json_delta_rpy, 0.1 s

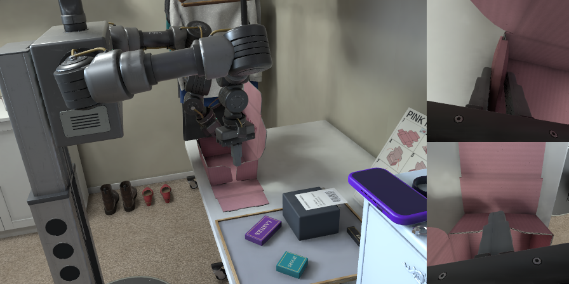R 456 -114 918, 0 0 -100, -98 -21 0, 0. L 490 148 867, 55 -2 -84, -3 -100 1, 20. Base. Camera 188 -1186 1491, 17 90 -41, 97 -22 -8

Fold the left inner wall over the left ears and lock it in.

{"right": {"position": {"x": 2.2, "y": -13.8, "z": -2.0}, "rotation": {"roll": -0.1, "pitch": 0.0, "yaw": 6.5}}, "left": {"position": {"x": 0.0, "y": 0.0, "z": -4.0}, "grip": 0.09}}
